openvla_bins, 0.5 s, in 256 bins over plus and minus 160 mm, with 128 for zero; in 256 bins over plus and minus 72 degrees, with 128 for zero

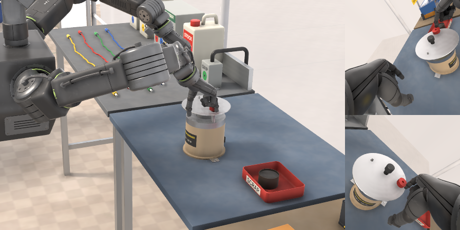R 85 -11 1653, -3 91 42, 93 -14 35, 48, tips 13 0 104, 11 85 104, 5 36 62, -8 34 55, -18 32 50. L 22 -155 1848, -2 91 41, -99 -8 11, 25, tips 13 -13 104, 13 -65 105, 6 -36 62, -9 -34 55, -18 -33 50. Base. Camera 836, 2 -91 -41

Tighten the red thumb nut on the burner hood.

128 120 147 128 128 128 136 128 128 128 129 123 129 128 128 128 128 128 128 128 128 128 128 128 129 128 128 128 78 128 128 128 128 128 128 128 128 128 128 128 128 128 128 128 128 128 128
